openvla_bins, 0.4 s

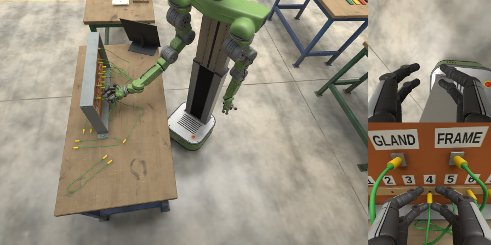R -553 -179 1396, -95 27 16, -17 -86 48, 22, tips 18 -19 146, 18 19 147, -18 9 143, -18 -9 143. L 413 -117 1882, 18 35 92, -59 79 -18, 40, tips 18 28 147, 18 -28 147, -18 -28 147, -18 28 147. Base. Camera 2112, 8 -49 -87

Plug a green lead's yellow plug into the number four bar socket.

125 128 127 128 128 128 45 128 128 128 128 128 128 128 128 128 128 128 128 128 128 128 128 128 128 82 128 128 128 128 128 128 128 128 128 128 128 128 128 128 128
